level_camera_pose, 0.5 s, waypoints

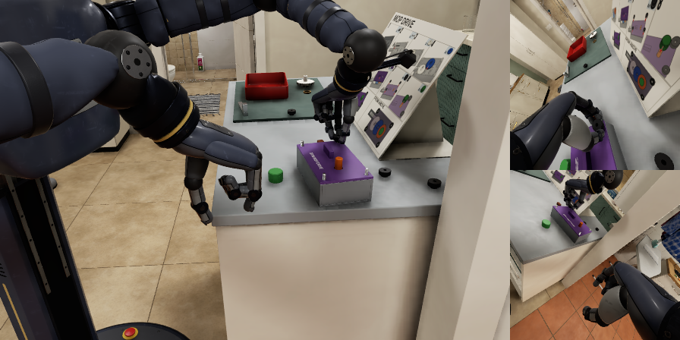R -46 280 449, 0 100 0, 90 0 43, 27, tips 15 17 124, 15 75 125, 6 43 74, -10 41 66, -21 39 59. L 166 336 819, 0 100 0, 29 0 -96, 15, tips 15 -31 124, 24 -61 125, 6 -61 125, -10 -43 56, -22 -42 51. Base. Camera 1286, -2 45 89, 100 4 0
R488570362500600500590500543027t500500500i500500500m500500500r500500500l500500500 L541584455500600500529500404015t500500500i500500500m500500500r500500500l500500500 B500500500

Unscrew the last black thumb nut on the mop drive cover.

Rl500499499 L541584455500600500486500401026t500506500i500493500m500493500r500500501
